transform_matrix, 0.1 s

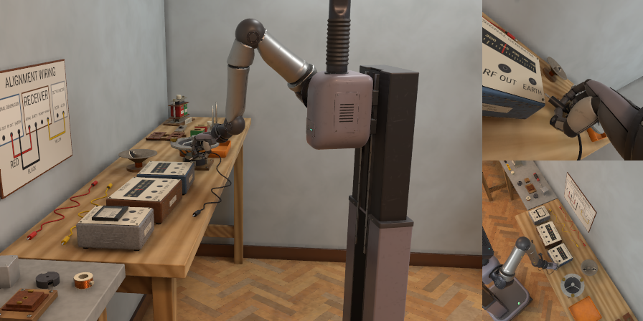R 437 -280 945, 25 -24 -94, 61 -71 35, 3, tips 15 27 90, 15 48 91, 5 38 52, -9 36 47. Base. Camera 578 1500 1418, -16 -95 -26, -99 16 0
matrix: 0.753 0.611 0.246 0.437 0.658 -0.713 -0.244 -0.280 0.026 0.345 -0.938 0.945; gripper: 0.003; thumb: 0.015 0.027 0.090; index: 0.015 0.048 0.091; middle: 0.005 0.038 0.052; ring: -0.009 0.036 0.047
base: 0.000 0.000 0.000

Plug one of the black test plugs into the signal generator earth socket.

matrix: 0.510 0.820 0.260 0.445 0.852 -0.438 -0.288 -0.276 -0.122 0.369 -0.922 0.952; gripper: 0.000; thumb: 0.016 0.032 0.088; index: 0.016 0.043 0.089
